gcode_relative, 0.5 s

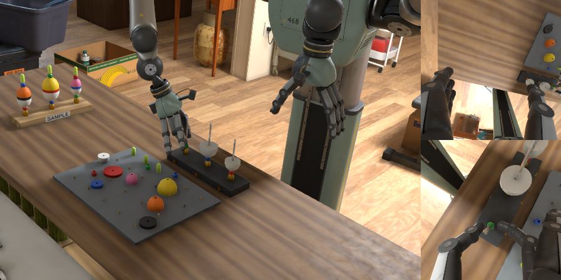R 369 -241 84, -20 45 -87, 92 38 -2, 22, tips 0 -21 145, 23 99 133, 0 19 146, -23 99 132. L 527 189 346, 0 0 -100, 0 -100 0, 126, tips 0 76 145, 23 -74 147, 0 -74 147, -23 -74 147. Base. Camera 1559 603 844, -75 -47 -46, -57 82 8

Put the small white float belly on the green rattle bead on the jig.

T1 G91 G1 X24.7 Y-21.8 Z85.1 A0.0 B-0.2 C-0.3 S37.6
T1 M100 (thumb) 0.0 -8.8 0.4
T1 M100 (middle) 0.0 8.7 0.0
T1 M100 (ring) 0.0 0.5 -0.2
T2 G91 G1 X-0.4 Y0.1 Z0.1
